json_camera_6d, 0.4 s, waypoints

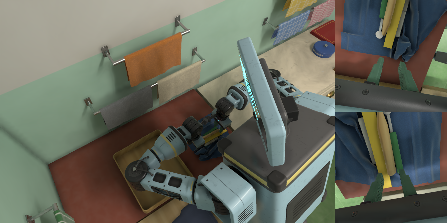R 283 91 1330, 3 56 83, -54 -69 48, 34. L 144 169 1234, 17 48 86, 54 68 -49, 33. Base. Camera 1220, -3 -55 -83
{"right": {"position": [0.283, 0.091, 1.330], "rotation": [-0.842, 0.460, -0.283, -0.539, -0.689, 0.484], "gripper": 0.034}, "left": {"position": [0.144, 0.169, 1.234], "rotation": [0.823, -0.549, 0.147, 0.543, 0.683, -0.490], "gripper": 0.033}, "base": [0.000, 0.000, 0.000]}

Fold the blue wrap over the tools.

{"right": {"position": [0.270, 0.021, 1.370], "rotation": [-0.842, 0.459, -0.283, -0.539, -0.689, 0.485], "gripper": 0.034}, "left": {"position": [0.098, 0.108, 1.314], "rotation": [0.839, -0.468, 0.277, 0.543, 0.685, -0.485], "gripper": 0.033}, "base": [0.000, 0.000, -0.001]}
